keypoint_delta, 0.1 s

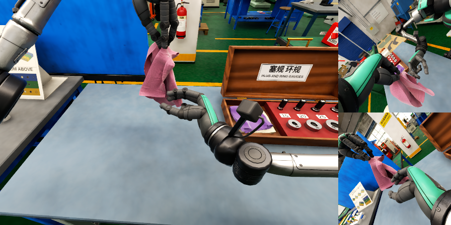R -3 244 293, -92 8 38, 39 0 92, 26, tips 15 26 124, 23 68 125, 6 67 125, -10 40 66, -22 39 59. L -13 121 361, 25 96 -8, -91 26 31, 0, tips 15 -38 125, 24 -50 126, 4 -48 126, -10 -43 56, -22 -42 51. Base. Head 4 36. Camera 444, -1 70 72, 100 1 0

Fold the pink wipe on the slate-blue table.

R497501499498499499502499507t500500500i500500500m500500500r500500500l500500500 L500500500t502478492i497511496m501510494r500501501l500500500 B500500500
